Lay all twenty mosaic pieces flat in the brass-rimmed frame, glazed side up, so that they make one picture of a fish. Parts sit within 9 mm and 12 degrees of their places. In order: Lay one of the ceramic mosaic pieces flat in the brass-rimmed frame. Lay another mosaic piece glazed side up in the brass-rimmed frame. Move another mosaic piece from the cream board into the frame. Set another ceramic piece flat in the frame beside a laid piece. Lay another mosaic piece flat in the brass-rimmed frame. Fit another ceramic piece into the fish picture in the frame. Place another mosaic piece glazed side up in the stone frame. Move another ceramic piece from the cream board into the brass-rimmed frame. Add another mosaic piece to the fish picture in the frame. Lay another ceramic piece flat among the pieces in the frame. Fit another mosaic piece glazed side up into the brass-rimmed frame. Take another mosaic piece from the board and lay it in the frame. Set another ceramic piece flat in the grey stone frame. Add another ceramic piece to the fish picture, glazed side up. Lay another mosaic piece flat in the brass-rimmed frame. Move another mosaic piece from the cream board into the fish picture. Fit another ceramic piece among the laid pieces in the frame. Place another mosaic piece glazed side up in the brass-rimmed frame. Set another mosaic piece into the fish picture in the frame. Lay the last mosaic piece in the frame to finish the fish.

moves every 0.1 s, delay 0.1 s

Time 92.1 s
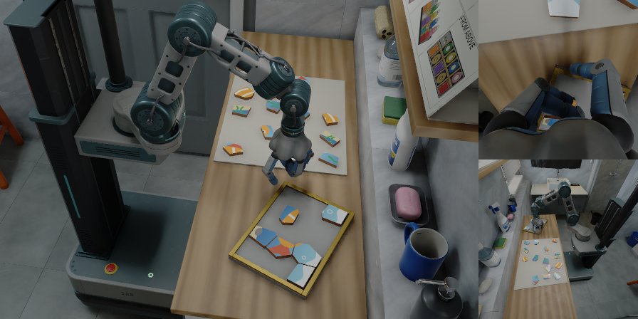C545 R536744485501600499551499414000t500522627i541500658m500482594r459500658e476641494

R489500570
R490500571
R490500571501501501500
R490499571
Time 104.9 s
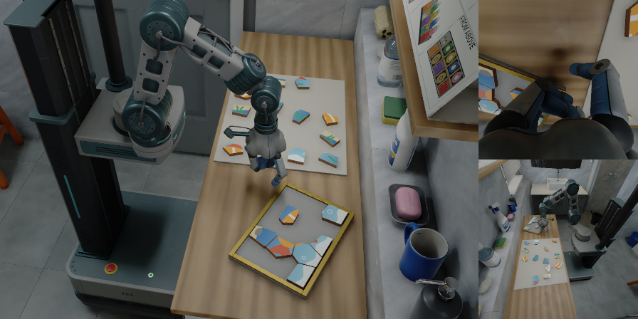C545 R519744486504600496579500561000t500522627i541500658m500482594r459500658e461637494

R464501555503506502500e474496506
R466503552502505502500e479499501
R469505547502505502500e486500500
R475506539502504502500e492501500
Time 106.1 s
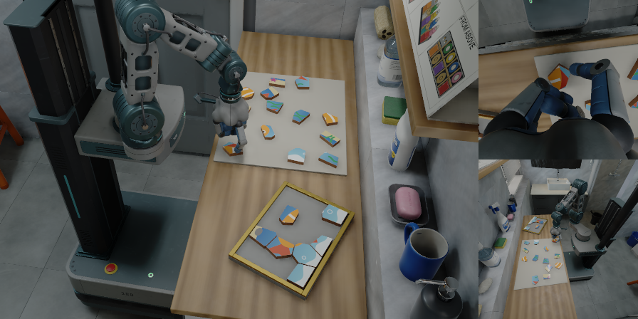C545 R497748520500600500586500551000t500522627i541500658m500482594r459500658e446635498

hold
hold
R500507500
R500514501500501500500
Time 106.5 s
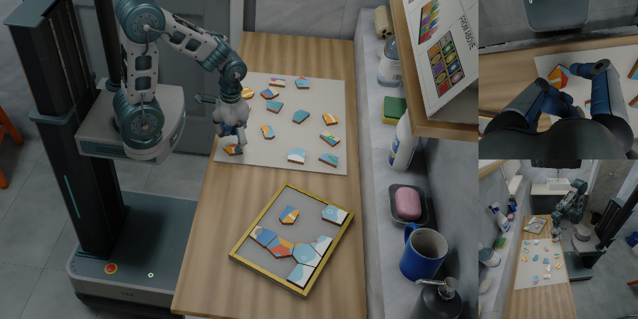C545 R497748520500600500586500551000t500522627i541500658m500482594r459500658e446635498

R500517501
R500514500500500500500e508506506
R500508500e502504503
Re500503501
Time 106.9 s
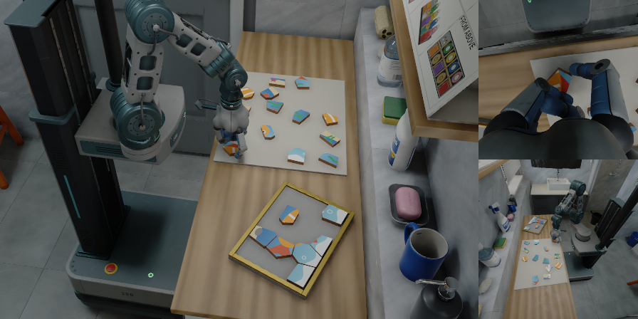C545 R497754520500600500587500550000t500522627i541500658m500482594r459500658e451637500

hold
hold
Ri492500500r508500500
hold
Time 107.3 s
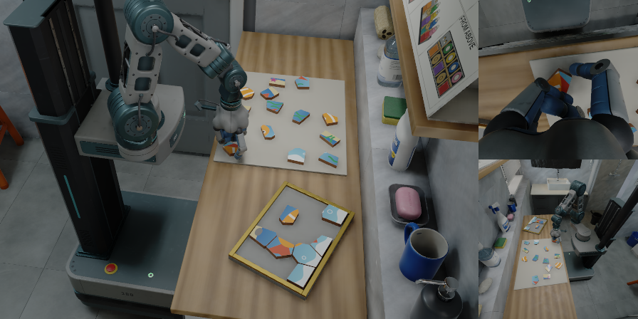C545 R497754520500600500587500550000t500522627i540500658m500482594r459500658e450637501

Ri491500500r509500500
hold
Ri496500499r505500499
Ri494500498r507500498
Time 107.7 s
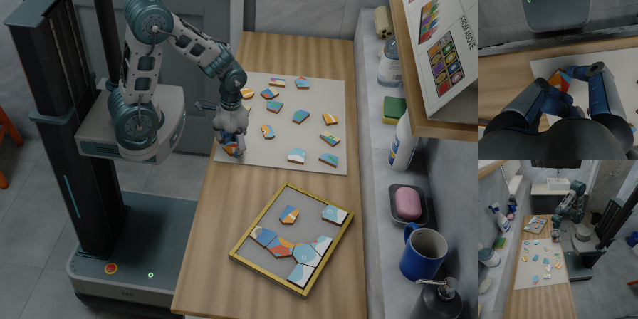C545 R497754520500600500587500550000t500522627i533500658m500482594r467500658e450637501

Ri492500497r509500497
Ri490500497r511500497
Ri488500496r513500496
Ri487500496
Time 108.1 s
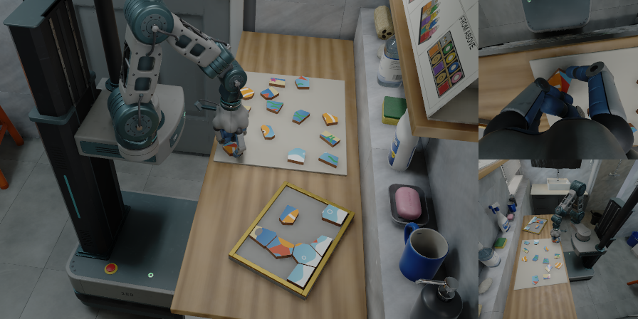C545 R497754520500600500587500550000t500522627i532500658m500482594r468500658e450637501

hold
hold
R500496500
R500491499
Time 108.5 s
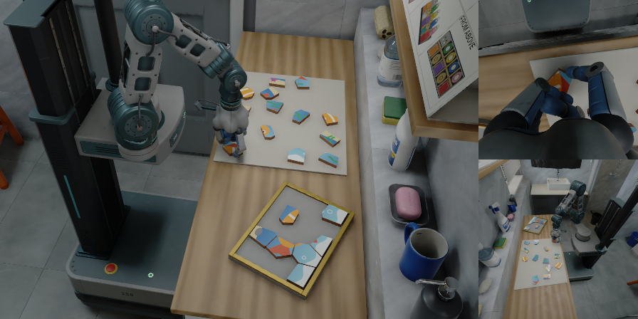C545 R497754520500600500587500550000t500522627i532500658m500482594r468500658e450637501

R500487499
R501484498500501500500
R505483493500506500500
R511484484500512500500
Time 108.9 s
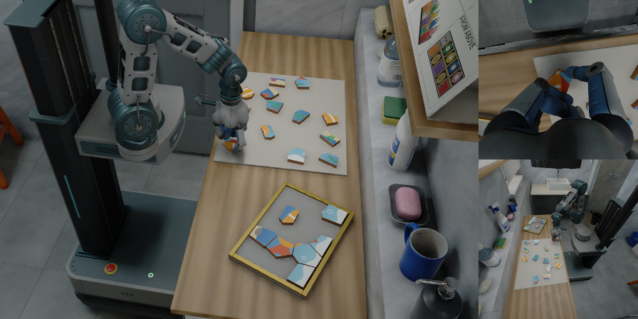C545 R497748519500600500587500549000t500522627i532500658m500482594r468500658e447636499

R520489470500520500500
R528493458500529500500
R534497449500536500500
R537499445500539500500
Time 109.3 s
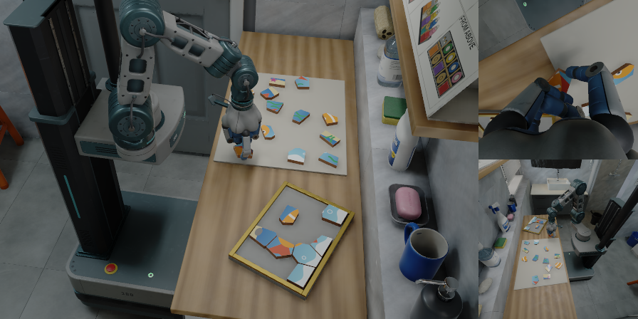C545 R506744505500600501599500517000t500522627i532500658m500482594r468500658e447636496

R538500443499540500500
R537500442499540500500
R538500442499540500500
R538500442499541499500e532518478
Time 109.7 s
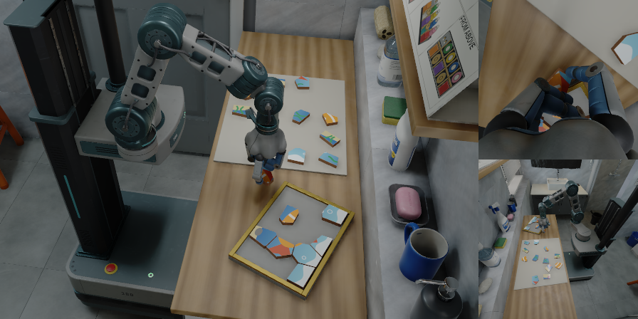C545 R521744481499600501592501460000t500522627i532500658m500482594r468500658e459640491

R539501443499541499500
R537502443499540499500
R536504447499537499500
R533505452499534499500
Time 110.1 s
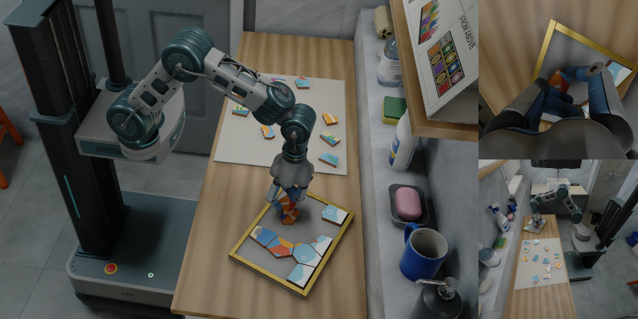C545 R537745457499600501554501416000t500522627i532500658m500482594r468500658e474648481

R527505461499528499500
R521506471499521500500
R514504482499513500500
R508502490499508499500
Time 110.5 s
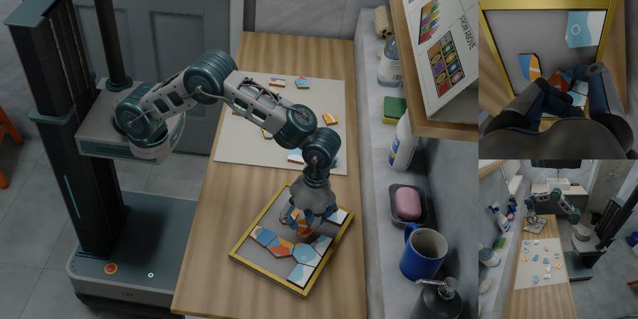C545 R547747441499600501519501402000t500522627i532500658m500482594r468500658e486658473

R504501496
hold
R501500500
hold
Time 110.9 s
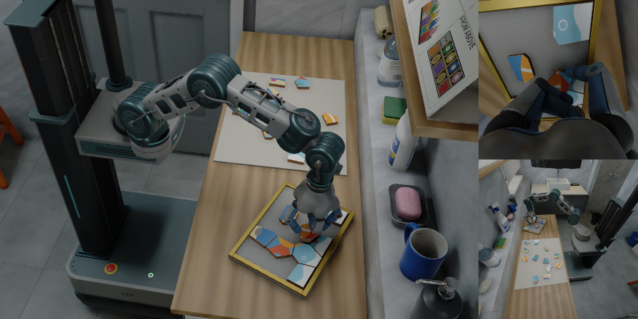C545 R548748439500600500515500401000t500522627i532500658m500482594r468500658e488660472

hold
hold
hold
hold
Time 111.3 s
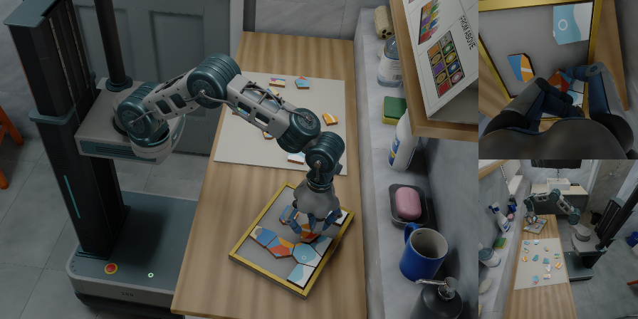C545 R548747439500600500515500401000t500522627i532500658m500482594r468500658e488660472

hold
R501502501
R501505502
R501507501
